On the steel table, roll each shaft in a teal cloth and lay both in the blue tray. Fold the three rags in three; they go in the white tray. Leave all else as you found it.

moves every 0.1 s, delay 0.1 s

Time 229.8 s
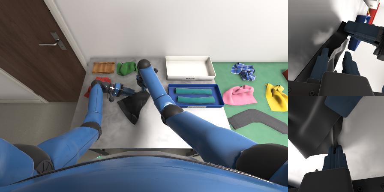C560 R499693373500600500431500572002e531632300 L482690362591542502542409501030e440644284 E500560

L511500499
L509500500
L505500500
hold
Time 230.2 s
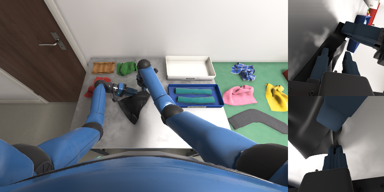C560 R499693373500600500431500572002e531632300 L486690362591542502542409501030e441645284 E500560

hold
L500499500500500500496
L500500500
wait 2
L499500500500500500490
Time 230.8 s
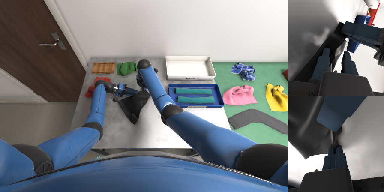C560 R499693373500600500431500572002e531632300 L486690362591542502542409501026e442645284 E500560

hold
L499500499501500500492
L499501499
L499501500500500500500
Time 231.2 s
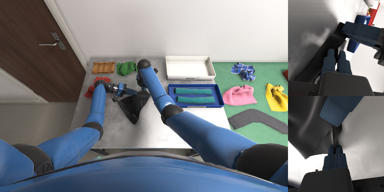C560 R499693373500600500431500572002e531632300 L486690362591542503542409501006e442645284 E500560

hold
hold
L500500499500500500495
hold
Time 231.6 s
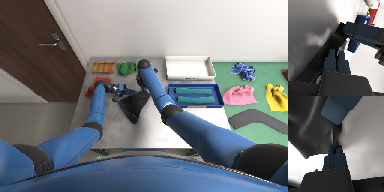C560 R499693373500600500431500572002e531632300 L486691362591542503542409501006e441645284 E500560

L499500500
hold
L500500500
hold
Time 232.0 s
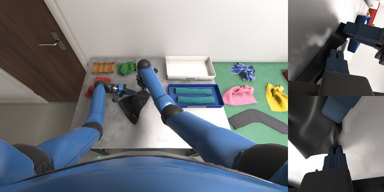C560 R499693373500600500431500572002e531632300 L485691362591542503542409501002e441645284 E500560

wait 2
R501497499501505501500 L499498500501500500500
R502495499501509502500 L498495500503501501500
R502493500500511502500 L498493500504501502500
R503492500500512502500 L497493500504501502500
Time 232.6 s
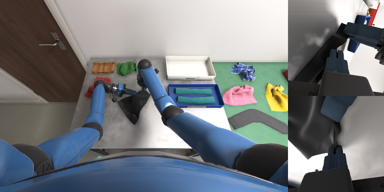C560 R499692373499600501436499577002e531633298 L485690362590543503543410499002e441645283 E500560

R504491500500514503500 L497492500504502501500
R504490500500515504500 L497491501504502501500
R503489500500516504500 L496491501505501502500
R504490499500517503500 L496490501506501502500
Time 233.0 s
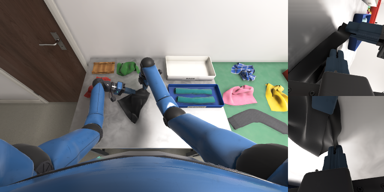C560 R501688373494600502453496588002e533634298 L484686362589545504545411492002e441645282 E500560

R504489499500517504500 L496490500506502502500
R503489500499517504500 L496490500505503503500
R503489500499517504500 L496490501505502502500
R502489500499517505500 L497490502506502502500
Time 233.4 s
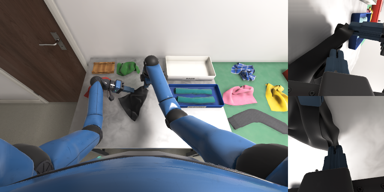C560 R502684373489599503478494597002e536636296 L482682363588548505548414483002e441646281 E500560

R502490500498517505500 L497491501506503502500
R502490500498516504500 L496491501506503502500
R502490500498515504500 L496491501506502501500
R501491500499514505500 L496491501506502501500
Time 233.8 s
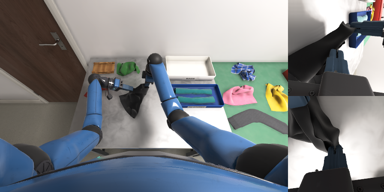C560 R503679373483598505505496600002e538637296 L480678363586550507550417474002e441646281 E500560

R500491500499514506500 L496491501507503502500
R501491500498515506500 L495491502507503502500
R501491501497514506500 L495491502507503501500
R500491501497514506500 L496491502507504501500
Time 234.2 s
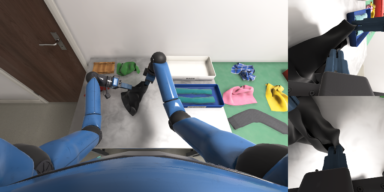C560 R504675373476597507527500596002e540638295 L478674364585551508551422464002e440646280 E500560

R500491500497514506500 L496491503507504502500
R500491500497514506500 L495492503507504502500
R500491500497514507500 L495492502508504502500
R500491500497513507500 L495491502508504502500
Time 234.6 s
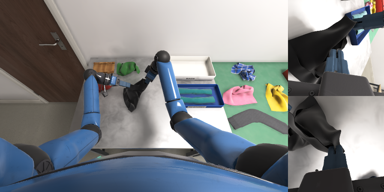C560 R504671373469595508547508588002e541638294 L476670365585552509550427453002e440646281 E500560

R501491500496513507500 L495491503508504502500
R501491500496513507500 L495492503508504502500
R500491500496513507500 L495492503508504501500
R499490501495513507500 L495491503508504501500
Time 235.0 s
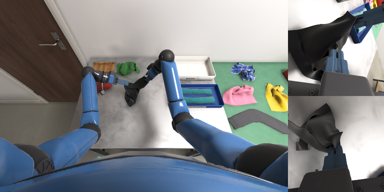C560 R504667373461591510562518576002e543639293 L474667367584554510549436441002e439645283 E500560

R499490501495513507500 L495490503508504502500
R500490500495513508500 L496491503508504502500
R500491500494513508500 L496491503507504502500
R500491501494512507500 L496491503507504502500
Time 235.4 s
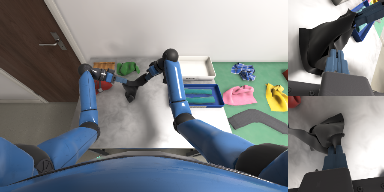C560 R504663374453587512574531560002e545640293 L472663368583555512546445431002e438644284 E500560

R500490501494512507500 L496491503508504501500
R499490500494512507500 L496490503508504501500
R499490500493512507500 L496490503508504501500
R499490500493512507500 L497490503507504501500
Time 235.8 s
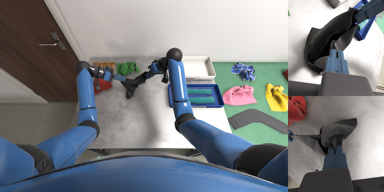C560 R504659374446583514579544542002e547640293 L470659369582555513543454422002e437644285 E500560

R500489500493512507500 L497490503507504501500
R500489500492512507500 L497490503507503501500
R499489501491512507500 L497489503507503501500
R499489501491512507500 L497488503507504501500
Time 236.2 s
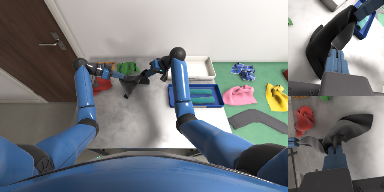C560 R503654374440579515580557521002e548640293 L468654371582555515539464415002e437643287 E500560

R499488501491513507500 L497488503507504501500
R499487502490513508500 L497488503508503501500
R500486502490513508500 L498487503508503501500
R500486502490512508500 L498486504508504501500
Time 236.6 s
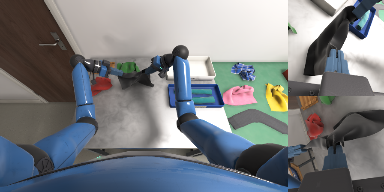C560 R503650375436575516576565499002e549640294 L467650372582555516535473410002e436642289 E500560

R499487502489512508500 L498486504507504502500
R499487502488513508500 L497486504507503502500
R499487502488512507500 L497487503508503501500
R499487503489511507500 L498487503508504501500
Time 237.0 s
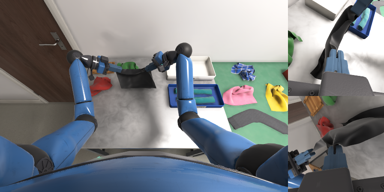C560 R503644376430569517565572474002e550639295 L466644374582555518531484406002e435640291 E500560

R500487503489511507500 L498487503507504501500
R500487502489511507500 L498487503507503501500
R499487502489510507500 L498487503507502501500
R499488502489509507500 L498488503506503501500
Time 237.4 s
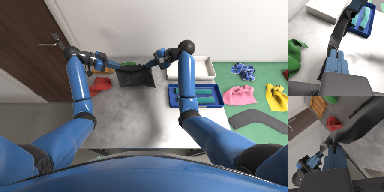C560 R502637377425564518548571448002e551638297 L465637376582554520525497403002e434639293 E500560

R500489502490509506500 L498489503506503501500
R500490502491508506500 L498489503506502501500
R500490502491507505500 L498490502505502501500
R500491502492506505500 L499492502504502501500
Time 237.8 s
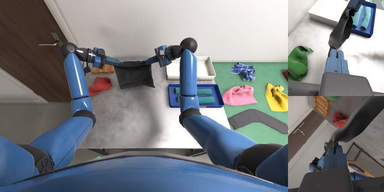C560 R502633378422560518535566433002e551637298 L464633377582553521522505403002e433637295 E500560

R499493501493505504500 L499493502504502501500
R499495501494505503500 L499494501503501501500
R500496500497503502500 L499496500502500501500
hold
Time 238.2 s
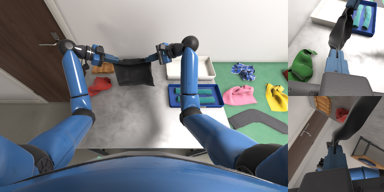C560 R502629379420557518523558422002e552636299 L463629378581553523519512403002e433636297 E500560

hold
hold
hold
hold
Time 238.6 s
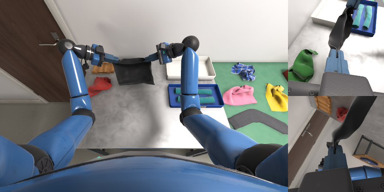C560 R502629379419556519522558422002e552636299 L463629378581554523519513403002e433636297 E500560

hold
hold
hold
hold
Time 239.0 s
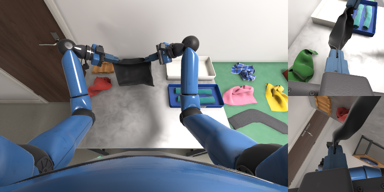C560 R502629379419556519523558422002e552636299 L463629378581554523519513403002e433636296 E500560

hold
hold
hold
hold
